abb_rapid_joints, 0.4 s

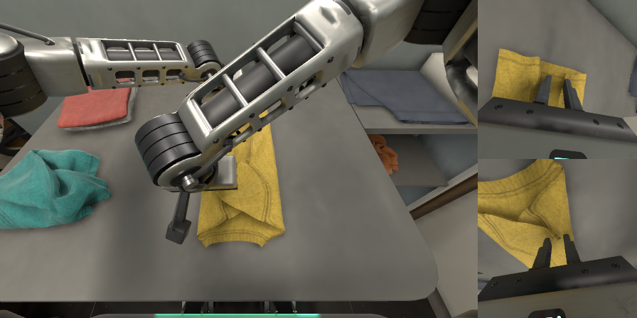R joints 107 -5 -111 114 -99 77 -61, 318 51 817, 34 -8 -94, 0 100 -9, 24. L joints 88 18 -103 77 -110 45 75, 605 4 809, 49 -32 -81, 1 -93 38, 24. Torso joints 307. Base. Head 0 53. Camera 114 0 1172, 61 0 -80, 0 -100 0
T_ROB_R: MoveAbsJ [106.6,-5.2,-110.6,113.6,-99.2,76.9,-61.3], vmax, fine, tool0;
T_ROB_R: g_MoveTo 24.4;
T_ROB_L: MoveAbsJ [87.9,18.5,-103.1,76.7,-109.5,44.7,75.4], vmax, fine, tool0;
T_ROB_L: g_MoveTo 24.0;
Set_torso [307.2];
Set_base [0.0,0.0,0.0];
Set_head [0.0,52.7];

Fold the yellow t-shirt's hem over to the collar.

T_ROB_R: MoveAbsJ [108.9,-3.6,-106.2,114.0,-95.5,79.8,-63.5], vmax, fine, tool0;
T_ROB_L: MoveAbsJ [91.5,20.6,-102.5,80.3,-107.1,47.2,75.4], vmax, fine, tool0;
Set_torso [309.8];
Set_base [0.0,-0.1,0.0];
Set_head [0.1,52.7];
